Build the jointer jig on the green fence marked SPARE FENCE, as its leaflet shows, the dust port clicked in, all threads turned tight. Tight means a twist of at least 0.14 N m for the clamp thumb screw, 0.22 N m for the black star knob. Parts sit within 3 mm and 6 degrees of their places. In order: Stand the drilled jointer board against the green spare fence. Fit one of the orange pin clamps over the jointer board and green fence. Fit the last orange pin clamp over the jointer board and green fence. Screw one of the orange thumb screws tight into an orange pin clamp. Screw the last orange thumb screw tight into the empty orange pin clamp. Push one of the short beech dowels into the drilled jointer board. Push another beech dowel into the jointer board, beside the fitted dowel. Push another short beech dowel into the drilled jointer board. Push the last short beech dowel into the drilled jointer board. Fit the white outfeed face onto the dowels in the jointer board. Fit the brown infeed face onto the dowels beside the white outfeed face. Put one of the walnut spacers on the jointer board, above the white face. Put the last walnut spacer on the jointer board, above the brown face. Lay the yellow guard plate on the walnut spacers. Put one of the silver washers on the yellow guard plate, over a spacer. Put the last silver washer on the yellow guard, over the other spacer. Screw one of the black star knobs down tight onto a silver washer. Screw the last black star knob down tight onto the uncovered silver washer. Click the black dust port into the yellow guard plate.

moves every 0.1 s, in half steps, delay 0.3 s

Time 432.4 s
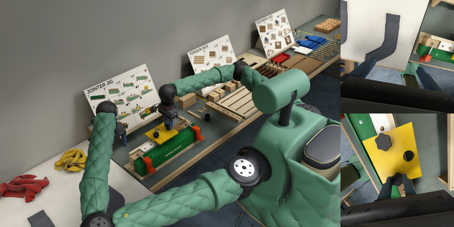C535 R492779618500600500456500590028e598732687 L432748535500600500572500570110e443720413

R506498500500612497500e492498497
R506498500500610497500
R506498500500608497500
R506498500499610499500
R506498500499608499500e490500496
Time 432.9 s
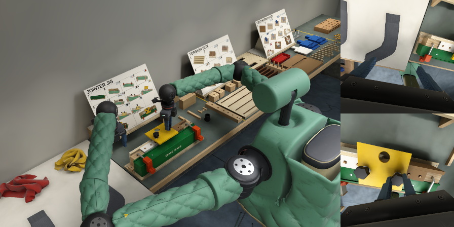C535 R492779618499600500554500584028e598731687 L432748535500600500572500570110e443721413

R506498500499608499500
R506498500499610499500
R506498500499606499500
R504498499499566499500
R504498499499526499500
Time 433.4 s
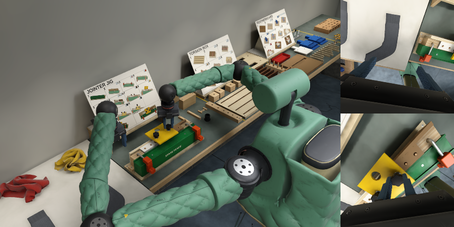C535 R492779618500600501600500495028e598731687 L432748535500600500572500570110e443721413

hold
hold
R504496499500500500514
hold
hold
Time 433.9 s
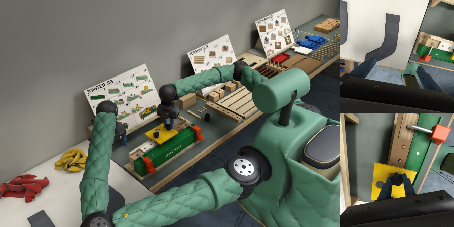C535 R492779618500600501594500466028e597732686 L432748535500600500572500570110e443721413

R503498500
R503498500499478499500e493498499
R503498500499436499500 Le496496507
R503496500499402501500
R503496500499392501500
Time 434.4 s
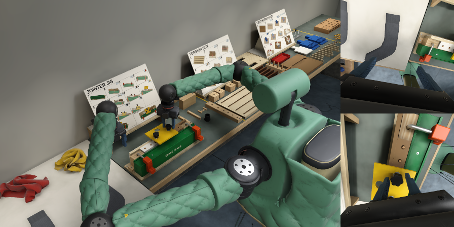C535 R492779618501600500596499472042e597731686 L432748535500600500572500570110e443721413

R503500500500392500500
R503496500500390500500
R503496500500390500500e490504496
R503498500500390500500
R503498500500390500500
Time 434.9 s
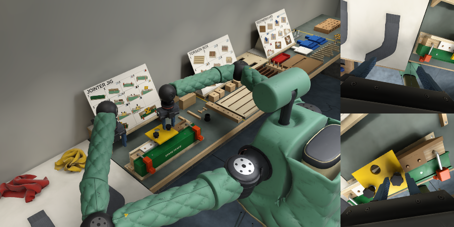C535 R492779618500600500577500564042e597732686 L432748535500600500572500570110e443721413

R503496500500392500500e490500496
R504496499499392499500 Le496496507
R503496500499392499500
R503498500499392501500
R503500500499388501500
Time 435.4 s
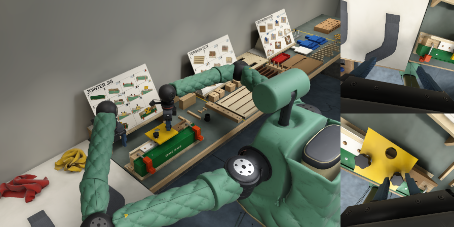C535 R492779618501600500483500598042e597731686 L432748535500600500572500570110e443721413

R503496500500392500500e490506496
R503496500500390500500
R503498500500392500500e490502496
R504498499500390500500
R504496499499390501500
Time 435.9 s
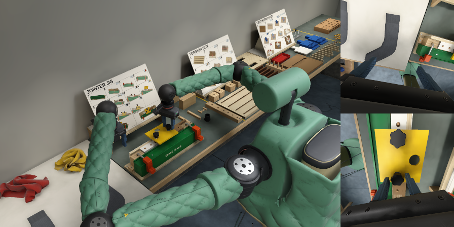C535 R492778618501600500407501536042e597732686 L432748535500600500572500570110e443720413

R503496500499388501500e496502499
R503498500500392500500
R503498500500390500500
R503496500499392501500e494506497
R503496500499392501500
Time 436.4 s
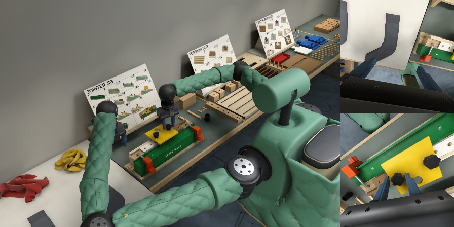C535 R492779618501600500422501437042e597732686 L432748535500600500572500570110e443721413

R503498500500390500500
R503500500500406500500e490504496
R503496500500448500500
R503496500500482500472
hold
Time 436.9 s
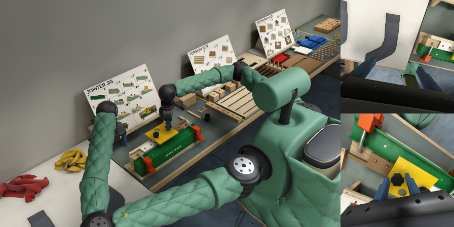C535 R492779618501600500510500400042e597732686 L432748535500600500572500570110e443721413

hold
hold
R504498501500514500500
R504498501500556500500
R504498501500594500500
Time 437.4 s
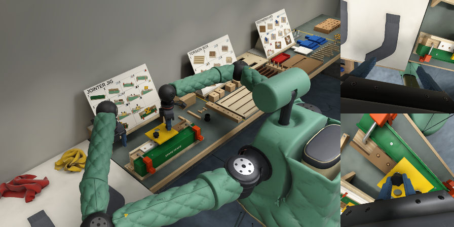C535 R492779618501600501518500402028e597732686 L432748535500600500572500570110e443721413

R504498501500608500500e490504496
R504498501501612501500 Le496498510
R504498501501612501500
R504498501500610500500
R504498501501612499500
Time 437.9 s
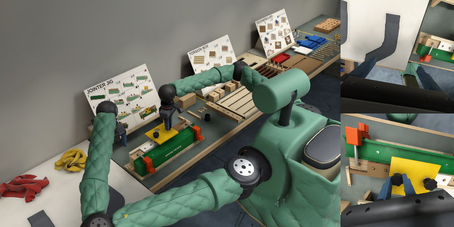C535 R492779618501600500442501419028e597731686 L432748535500600500572500570110e443721413

R504498501503610500500
R504498501503610500500e490502496
R504498501501610499500
R504498501501612499500
R506498503501610499500e490498496
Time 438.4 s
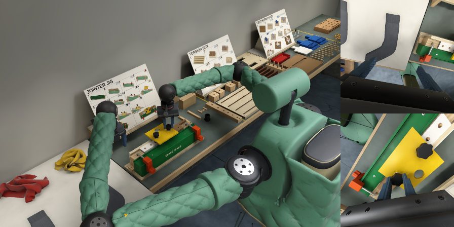C535 R492779618500600500400500508028e597732686 L432748535500600500572500570110e443720413

R506498503501610499500
R506498503501612499500
R506498500501610499500
R506498500500608497500e490502496
R506498500500610497500
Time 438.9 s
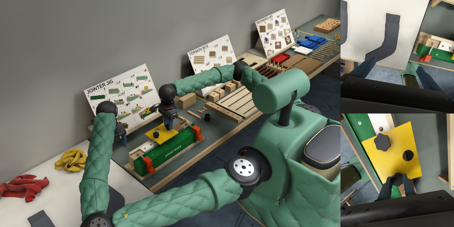C535 R492779618500600499448500586028e598732687 L432748535500600500572500570110e443721413

R506498500500612497500
R506498500500612497500e492502497
R506498500500610497500
R506498500499612499500
R506498500499608499500e490502496
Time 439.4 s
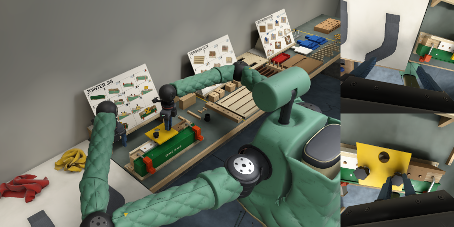C535 R492779618499600500555500583028e598732687 L432748535500600500572500570110e443720413

R506498500499610499500
R506498500499612499500
R506498500499604499500
R506498500499564499500
R504498499499522499500
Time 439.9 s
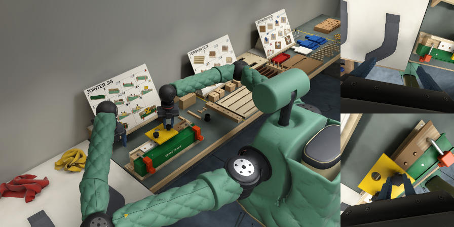C535 R492779618500600501600500505028e598731687 L432748535500600500572500570110e443721413

hold
hold
R506498500499500499514
hold
hold
hold
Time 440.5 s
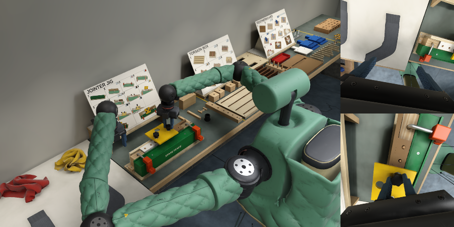C535 R492779618500600501594500466028e597732686 L432748535500600500572500570110e443721413

R501498499500492500500
R501498499500454500500e490498496
R503496500499414501500
R503496500499394501500
R503498500500392500500e490504496
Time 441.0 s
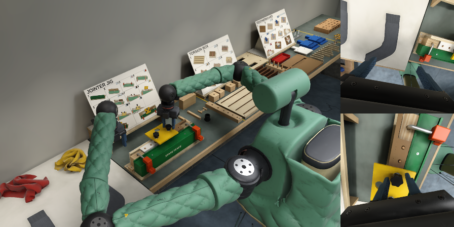C535 R492779618501600500596500472042e597732686 L432748535500600500572500570110e443721413

R503498500500388500500
R503496500500392500500
R503496500500392500500e490502496
R503498500500390500500
R504498499499392499500
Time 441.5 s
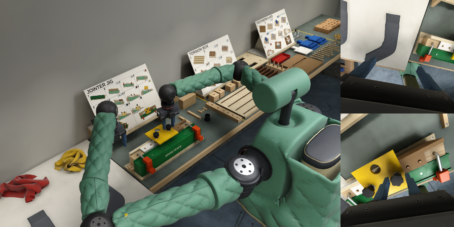C535 R492779618500600500575500566042e598732687 L432748535500600500572500570110e443720413

R503496500499392499500e490506496
R503496500500390500500
R503498500499390501500e490502496
R504498499499390501500 Le494504511
R503496500500392500500
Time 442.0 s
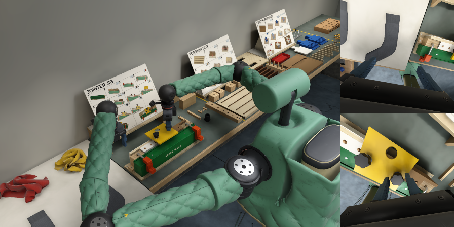C535 R492779618501600500482500598042e597732686 L432748535500600500572500570110e443720413

R503494500500390500500
R503502500500390500500
R501496501499390501500
R503496500499392501500e496502499
R504498499500392500500
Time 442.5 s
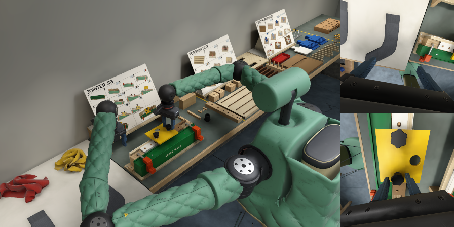C535 R492779618501600500406501533042e597732686 L432748535500600500572500570110e443721413

R504496499500392500500
R503496500500390500500
R503498500499392501500e496500499
R503498500499390501500 Le496498507
R503496500500388500500
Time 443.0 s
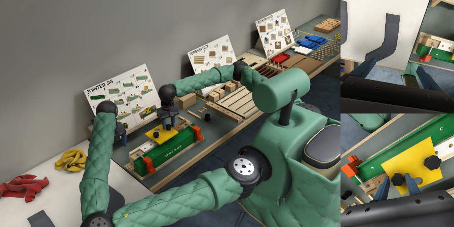C535 R492779618501600500423501436042e597732686 L432748535500600500572500570110e443721413

R503496500500394500500
R503498500500428500500
R503496500499472501472
hold
R503498500500500500500
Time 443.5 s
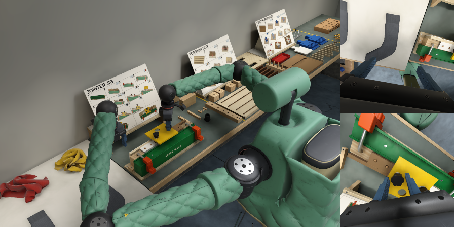C535 R492779618501600501512501401042e597732686 L432748535500600500572500570110e443721413

hold
R503498500
hold
R503498500500504500500
R503498500500538500500
